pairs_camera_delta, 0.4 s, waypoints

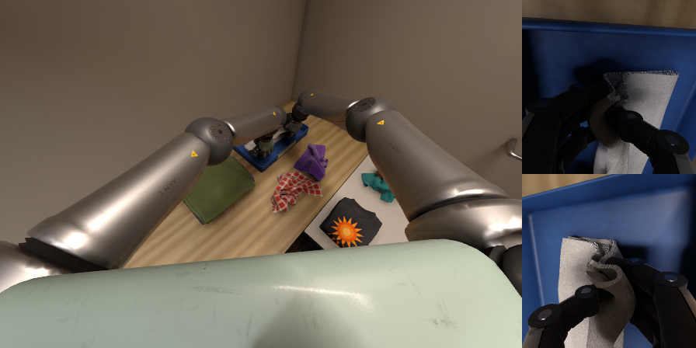R 140 -238 935, -13 11 99, 68 74 1, 6, tips 0 -7 142, 23 6 145, 0 17 147, -23 7 144. L 1 -120 866, -12 25 96, -68 -72 10, 7, tips 0 7 143, 23 -9 145, 0 -18 147, -23 -9 144. Base. Head -5 58. Camera 1482, 0 -52 -85

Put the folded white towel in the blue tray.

R: position x=-1 y=-2 z=+0 rotation rx=+0.0 ry=+0.0 rz=-0.1 grip=+30 thumb thumb_x=+0 thumb_y=-23 thumb_z=+3 index index_x=+0 index_y=+19 index_z=+2 middle middle_x=+0 middle_y=+11 middle_z=+0 ring ring_x=+0 ring_y=+21 ring_z=+3 | L: position x=-2 y=-2 z=-1 rotation rx=+0.0 ry=+0.0 rz=-0.1 grip=+28 thumb thumb_x=+0 thumb_y=+23 thumb_z=+2 index index_x=+0 index_y=-19 index_z=+2 middle middle_x=+0 middle_y=-9 middle_z=+0 ring ring_x=+0 ring_y=-19 ring_z=+2 | base forward=+0 left=+0 turn_left=+0.0
